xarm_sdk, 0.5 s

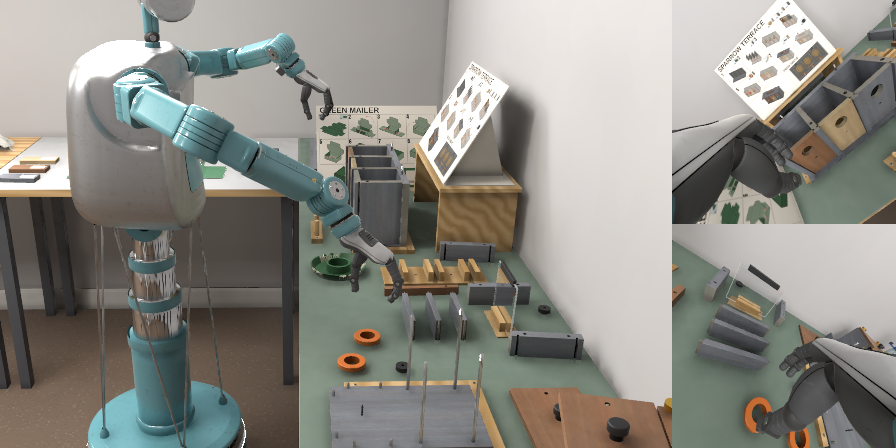R 550 -489 111, 0 0 -100, 86 -50 0, 70, tips 15 4 125, 23 89 126, 6 89 125. L 457 305 304, 0 1 -100, -100 0 0, 22, tips 15 -28 125, 21 -65 126, 4 -65 126. Base. Camera 374 -1850 788, 6 93 -36, 100 -6 2
right.set_servo_cartesian([549.9, -489.4, 110.8, 179.8, -0.1, 59.7])
right.set_gripper_position(621)
right.move_thumb(15.2, 4.1, 124.8)
right.move_index(23.5, 89.4, 125.5)
right.move_middle(6.3, 89.0, 125.5)
left.set_servo_cartesian([457.3, 305.3, 303.7, -179.8, 0.4, -89.9])
left.set_gripper_position(196)
left.move_thumb(14.8, -28.2, 124.5)
left.move_index(20.6, -65.4, 125.7)
left.move_middle(4.1, -65.1, 125.6)
base.move(0.0, 0.0, 0.0)

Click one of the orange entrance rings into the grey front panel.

right.set_servo_cartesian([551.3, -486.7, 111.4, 179.9, 0.2, 59.7])
right.set_gripper_position(619)
right.move_thumb(14.7, 3.3, 124.8)
right.move_index(23.5, 89.6, 125.5)
right.move_middle(6.4, 88.9, 125.5)
left.set_servo_cartesian([458.7, 308.3, 302.2, -179.9, 0.1, -89.9])
left.set_gripper_position(192)
left.move_thumb(14.8, -27.5, 124.5)
left.move_index(20.6, -65.0, 125.7)
left.move_middle(4.1, -65.2, 125.5)
base.move(-7.7, -8.4, -1.2)
